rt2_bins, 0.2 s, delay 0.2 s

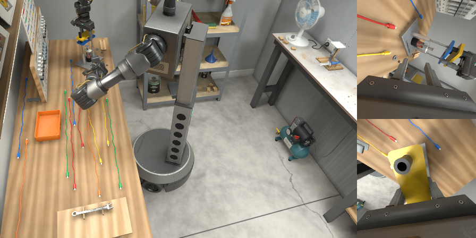R 623 -158 1046, 0 0 -100, 99 -17 0, 51. L 508 -17 972, 52 -76 -39, 29 -27 92, 43. Base. Camera -222 1304 2050, 7 -68 -73, -97 -22 12

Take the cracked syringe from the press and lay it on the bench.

0 128 128 128 128 128 128 162 137 106 126 84 169 168 155 128 128 128
